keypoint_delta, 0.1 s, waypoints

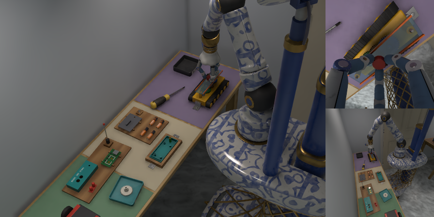R 137 1240 1439, 0 100 -1, 95 -1 -31, 22, tips 0 -20 147, 15 9 147, -17 8 147. Base. Camera 2102, -4 70 71, 100 6 0

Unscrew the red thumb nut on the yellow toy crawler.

R500500500515499477483500522t500513495i490492493m514493494 B500499500
